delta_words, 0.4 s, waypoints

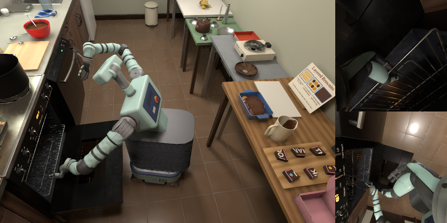R -570 938 1127, -38 34 -86, 14 94 31, 32, tips 13 17 104, 18 61 105, 3 62 106. L -767 1428 607, -98 14 -15, -14 -99 -2, 0, tips 12 -26 104, 17 -39 104, 5 -39 104. Base. Camera 1858, 3 75 66, 100 -4 0

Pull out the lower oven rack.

R right 0 tipaway 0 open 1t499500500i500501500m500501499 L right 97 up 1 away 15 tipaway 0t504467484i498519488m499509493 B500500500
